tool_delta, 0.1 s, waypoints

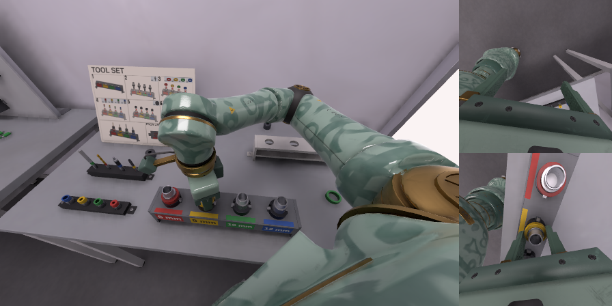R -59 339 183, -1 100 0, -37 0 93, 41. L -455 198 -126, 0 100 0, -71 0 70, 110. Base. Head -34 46. Camera 1311, 0 72 70, 100 0 0

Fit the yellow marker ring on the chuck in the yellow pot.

R500500506500500500490 L500501499 B500500500 E501500
